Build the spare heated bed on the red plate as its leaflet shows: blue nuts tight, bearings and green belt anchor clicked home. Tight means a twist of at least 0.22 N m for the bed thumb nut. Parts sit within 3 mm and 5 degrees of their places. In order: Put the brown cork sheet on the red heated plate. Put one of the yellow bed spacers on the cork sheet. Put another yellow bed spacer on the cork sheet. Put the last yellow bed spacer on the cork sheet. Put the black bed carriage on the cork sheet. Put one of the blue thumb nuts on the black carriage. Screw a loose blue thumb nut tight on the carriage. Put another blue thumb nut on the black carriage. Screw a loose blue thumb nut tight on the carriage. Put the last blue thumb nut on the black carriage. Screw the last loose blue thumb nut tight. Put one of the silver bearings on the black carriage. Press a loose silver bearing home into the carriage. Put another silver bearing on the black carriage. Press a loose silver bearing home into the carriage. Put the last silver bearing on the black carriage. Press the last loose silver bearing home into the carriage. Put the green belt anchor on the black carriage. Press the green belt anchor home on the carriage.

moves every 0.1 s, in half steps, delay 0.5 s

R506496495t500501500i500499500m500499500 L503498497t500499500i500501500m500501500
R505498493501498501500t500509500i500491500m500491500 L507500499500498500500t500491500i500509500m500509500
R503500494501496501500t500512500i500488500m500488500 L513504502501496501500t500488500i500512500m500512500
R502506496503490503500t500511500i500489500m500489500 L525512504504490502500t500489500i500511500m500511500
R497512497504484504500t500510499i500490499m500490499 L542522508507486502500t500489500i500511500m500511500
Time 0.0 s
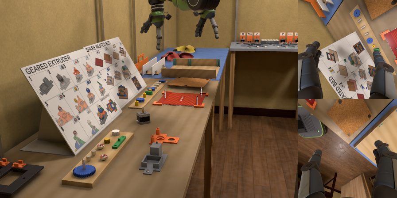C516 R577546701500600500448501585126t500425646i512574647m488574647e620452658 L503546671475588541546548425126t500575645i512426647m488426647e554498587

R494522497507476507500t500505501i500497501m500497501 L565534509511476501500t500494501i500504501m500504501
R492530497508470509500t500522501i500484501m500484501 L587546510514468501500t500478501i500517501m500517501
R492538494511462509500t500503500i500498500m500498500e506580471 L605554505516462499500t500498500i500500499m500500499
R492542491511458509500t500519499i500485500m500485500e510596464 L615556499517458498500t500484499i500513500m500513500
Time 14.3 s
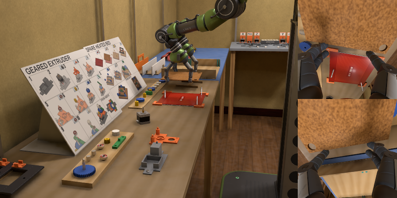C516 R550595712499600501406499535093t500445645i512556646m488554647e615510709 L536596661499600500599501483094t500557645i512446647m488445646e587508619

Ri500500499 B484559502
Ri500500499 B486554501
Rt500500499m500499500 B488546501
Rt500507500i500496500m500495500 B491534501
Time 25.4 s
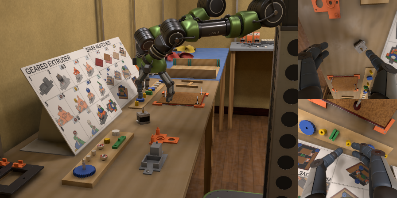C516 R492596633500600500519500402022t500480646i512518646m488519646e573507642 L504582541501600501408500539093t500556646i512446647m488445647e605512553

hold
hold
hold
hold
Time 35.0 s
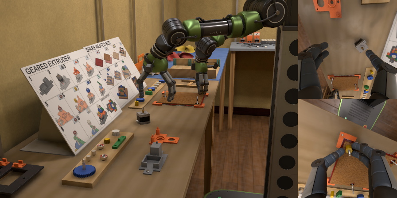C516 R560605640502600494519494402019t500483645i512520646m488518646e630513666 L505582541500600501408500539093t500556646i512446647m488445647e604513553

R446458511502468502500
R416482518502450504500
R388496522504436504500
R367504525504426504500
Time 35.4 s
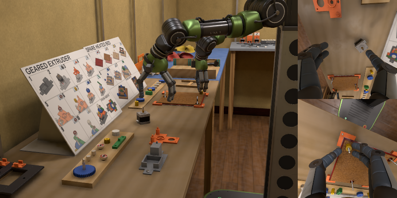C516 R560601640502600494519494402024t500478646i512519647m488518647e632512667 L505582541500600500408500539093t500556646i512446647m488445647e604513553

R357508529504420504500
R351508531504416506500
R349508533504414506500
R353506533504418506500
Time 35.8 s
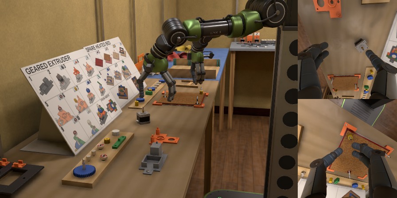C516 R554593641502600494531494405022t500480646i512519647m488518647e632512665 L505582541500600500408500539093t500556646i512446647m488445647e604513553

R361506531504422506500
R377504527504432506500
R398504522504444506500
R424502516502456504500
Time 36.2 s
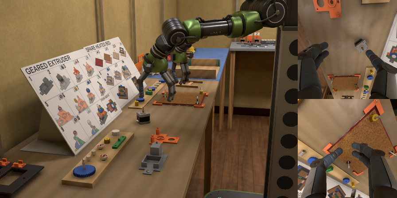C516 R533594645503600496567495426022t500480646i512519647m488518647e623515658 L505582541500600501408500539093t500556646i512446647m488445647e604513553

R446500513502468502500
R470500507
R486500504
R496498502500496502500
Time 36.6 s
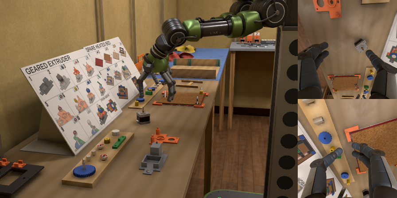C516 R511595649502600499592498460022t500480646i512519647m488518647e608516654 L505582541500600500408500539093t500556646i512446647m488445647e604513553

R500498500
hold
hold
R502510498
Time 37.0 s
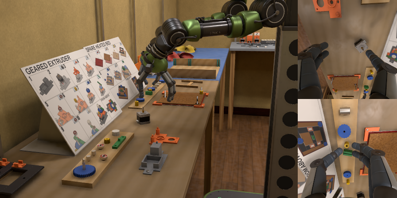C516 R500595652501600500598499479022t500480646i512519647m488518647e599515653 L505582541500600501408500539093t500556646i512446647m488445647e604513553

R502522498
R502534498
R502538498
R504538498
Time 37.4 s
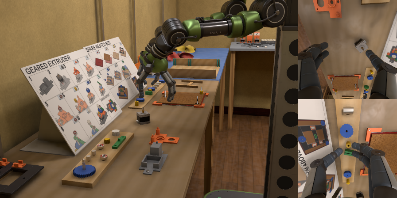C516 R499595652500600500598500481022t500480646i512519647m488518647e599515653 L505582541500600501408500539093t500556646i512446647m488445647e604513553

R504534498
R502522500
hold
R502504500
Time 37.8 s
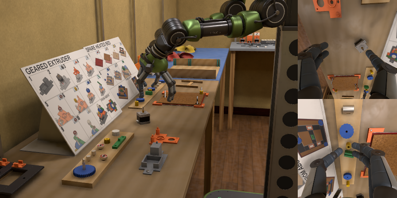C516 R499599652500600500598500481022t500480646i512519647m488518647e598515653 L505582541500600501408500539093t500556646i512446647m488445647e604513553

Rt500505500i500496500m500496500
Rt500506500i500495500m500495500
Rt500506500i500495500m500495500
Rt500506500i500495500m500495500
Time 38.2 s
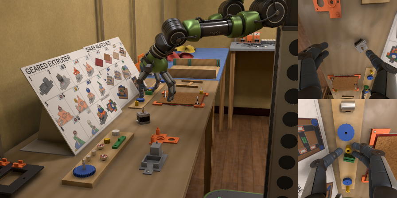C516 R499604651500600500598500481022t500480646i512519647m488518647e596514653 L505582541500600500408500539093t500556646i512446647m488445647e604513553

Ri500495500m500495500
Rt500503498i500498499m500498499
Rt500507497i500496498m500495498
Rt500511495i500493497m500493497
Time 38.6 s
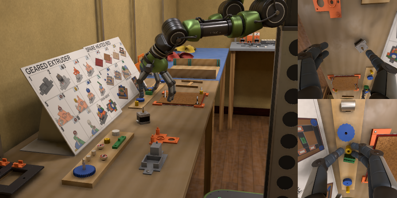C516 R499604651500600500598500481014t500484646i512516647m488515647e596514653 L505582541500600501408500539093t500556646i512446647m488445647e604513553

Rm500492497
Ri500492497m500491497
hold
hold
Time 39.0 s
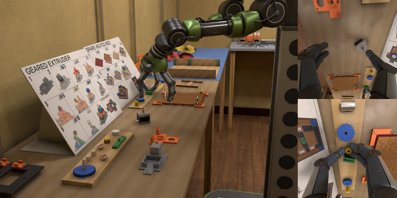C516 R499604651500600500598500481008t500487646i512512647m488512647e596514653 L505582541500600501408500539093t500556646i512446647m488445647e604513553

R502482500
R502464498
R508444488
R519432474
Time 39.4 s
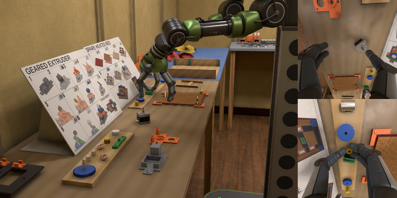C516 R499604651500600500598500481005t500490645i512512646m488512646e596514653 L505582541500600501408500539093t500556646i512446647m488445647e604513553

R541444443500502496500
R562464415498502494500
R572484397498502492500
R572494397498500492500
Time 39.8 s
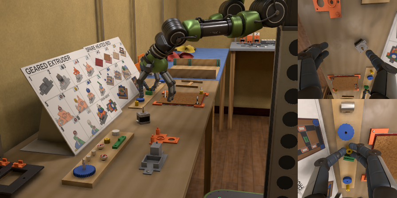C516 R499602651500600500598500481004t500490644i512511646m488511646e597515653 L505582541500600501408500539093t500556646i512446647m488445647e604513553

R560498413
R545498435498500496500
R531500461
hold
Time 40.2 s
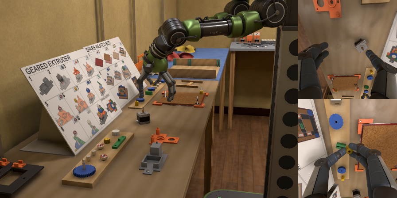C516 R505594642502600500598498480004t500490644i512511646m488511646e603515653 L505582541500600500408500539093t500556646i512446647m488445647e604513553

hold
hold
hold
hold
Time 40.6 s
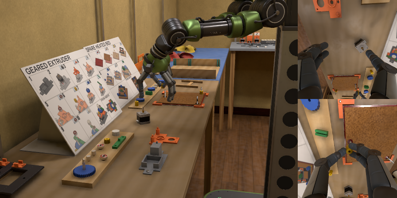C516 R514593629505600499598495480004t500490644i512511646m488511646e608516653 L505582541500600501408500539093t500556646i512446647m488445647e604513553

R502500504500500498500
R502500508
R504502512
R504504514t500507497m500491496
R504508512
R504510508
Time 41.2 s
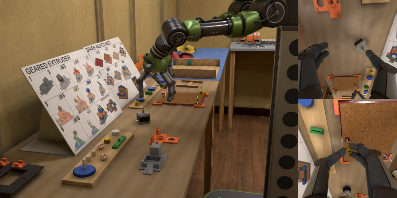C516 R516593628505600499598495480004t500490644i512511646m488511646e609516653 L505582541500600501408500539093t500556646i512446647m488445647e604513553

R502512504
R502514502
R502514500
R502514500
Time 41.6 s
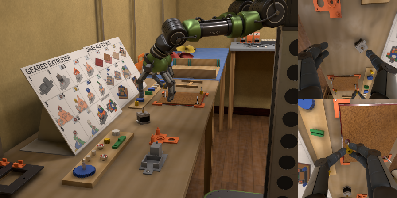C516 R516594629506600499598494480004t500490644i512511646m488511646e609516654 L505582541500600501408500539093t500556646i512446647m488445647e604513553

R502514500
R502514500
R502514500
R502514500
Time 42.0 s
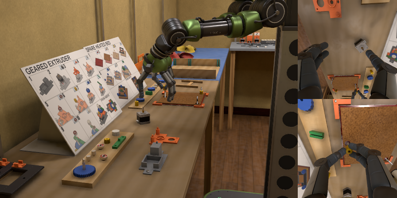C516 R516596630506600499598494480004t500490645i512511646m488510646e609516654 L505582541500600501408500539093t500556646i512446647m488445647e604513553

R502514500
R502516500
R502516500
R502514500
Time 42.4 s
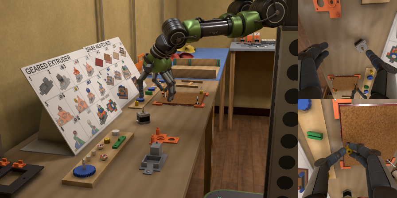C516 R516598630506600499598494480004t500490645i512511646m488510646e608516653 L505582541500600501408500539093t500556646i512446647m488445647e604513553

R502514500
R502514500
R502514500
R502514500
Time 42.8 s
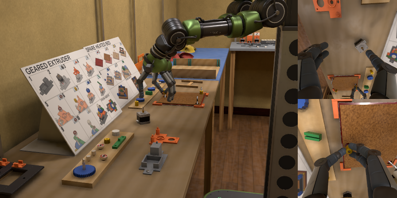C516 R516601630506600499598494480004t500490645i512511646m488510646e607515653 L505582541500600501408500539093t500556646i512446647m488445647e604513553

hold
hold
hold
R502500500
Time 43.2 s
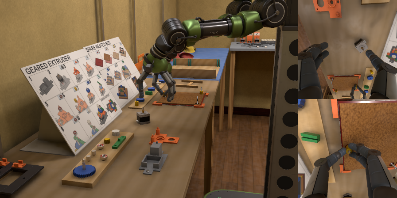C516 R516603630506600499598494480004t500490645i512511646m488510646e606515653 L505582541500600501408500539093t500556646i512446647m488445647e604513553

hold
hold
Rt500504499i500496499m500496498
Rt500499500i500499500m500499500
Rt500498500i500502500m500501500
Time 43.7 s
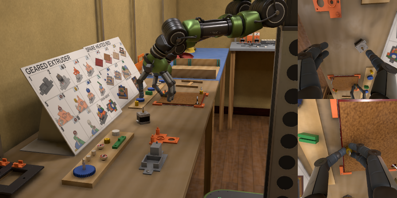C516 R516605630506600499598494480004t500490645i512511646m488510646e606515653 L505582541500600501408500539093t500556646i512446647m488445647e604513553

Rt500497500i500503500m500503500
Rt500496500i500504500m500504500
Rt500494500i500506500m500506500
Rt500494500i500507500m500507500
Ri500504500m500504500
hold
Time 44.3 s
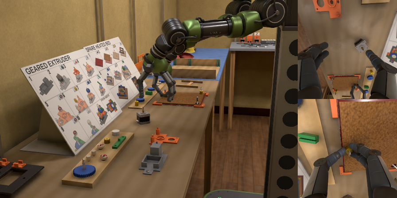C516 R516605630506600499598494480007t500488645i512512646m488512646e606515653 L505582541500600501408500539093t500556646i512446647m488445647e604513553

hold
R502490500
R502472500
R498448498
